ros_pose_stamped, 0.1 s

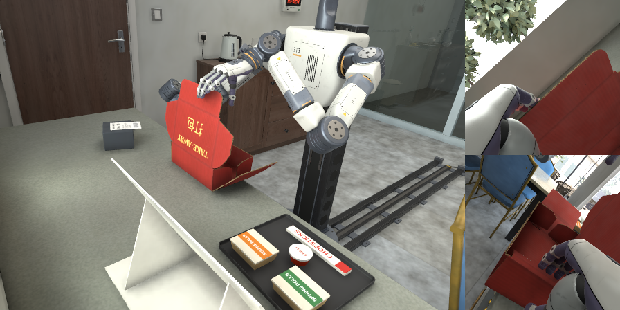R 539 -131 856, 0 24 -97, -2 97 24, 52, tips 15 14 124, 21 81 125, 4 81 125, -13 81 122, -28 83 109. L 574 33 1078, 33 -6 -94, -93 18 -33, 96, tips 15 13 123, 20 -96 127, 4 -106 125, -12 -107 122, -28 -104 102. Base. Camera 1162 823 1366, -58 -69 -44, -78 62 6
right_pose: {position: {x: 0.5393, y: -0.1308, z: 0.8558}, orientation: {x: 0.009, y: -0.993, z: -0.119, w: 0.001}}
right_gripper: {position: 0.0524}
right_thumb: {thumb_x: 0.0155, thumb_y: 0.0139, thumb_z: 0.1243}
right_index: {index_x: 0.0209, index_y: 0.0812, index_z: 0.1254}
right_middle: {middle_x: 0.0041, middle_y: 0.0814, middle_z: 0.1250}
right_ring: {ring_x: -0.0127, ring_y: 0.0810, ring_z: 0.1217}
right_little: {little_x: -0.0277, little_y: 0.0833, little_z: 0.1087}
left_pose: {position: {x: 0.5744, y: 0.0332, z: 1.0776}, orientation: {x: -0.627, y: 0.761, z: -0.130, w: 0.107}}
left_gripper: {position: 0.0960}
left_thumb: {thumb_x: 0.0152, thumb_y: 0.0126, thumb_z: 0.1226}
left_index: {index_x: 0.0205, index_y: -0.0959, index_z: 0.1270}
left_middle: {middle_x: 0.0042, middle_y: -0.1059, middle_z: 0.1250}
left_ring: {ring_x: -0.0124, ring_y: -0.1066, ring_z: 0.1220}
left_little: {little_x: -0.0284, little_y: -0.1045, little_z: 0.1022}
base: {forward: 0.0000, left: 0.0000, turn_left: 0.000}

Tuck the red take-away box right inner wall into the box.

right_pose: {position: {x: 0.5398, y: -0.1345, z: 0.8446}, orientation: {x: 0.008, y: -0.996, z: -0.088, w: 0.002}}
right_gripper: {position: 0.0507}
right_thumb: {thumb_x: 0.0155, thumb_y: 0.0142, thumb_z: 0.1244}
right_index: {index_x: 0.0210, index_y: 0.0805, index_z: 0.1254}
right_middle: {middle_x: 0.0041, middle_y: 0.0778, middle_z: 0.1244}
right_ring: {ring_x: -0.0128, ring_y: 0.0814, ring_z: 0.1217}
right_little: {little_x: -0.0277, little_y: 0.0841, little_z: 0.1087}
left_pose: {position: {x: 0.5748, y: 0.0331, z: 1.0769}, orientation: {x: -0.627, y: 0.761, z: -0.130, w: 0.107}}
left_thumb: {thumb_x: 0.0152, thumb_y: 0.0127, thumb_z: 0.1226}
left_index: {index_x: 0.0205, index_y: -0.1019, index_z: 0.1250}
left_middle: {middle_x: 0.0043, middle_y: -0.1054, middle_z: 0.1252}
left_ring: {ring_x: -0.0123, ring_y: -0.1059, ring_z: 0.1220}
left_little: {little_x: -0.0284, little_y: -0.1046, little_z: 0.1023}
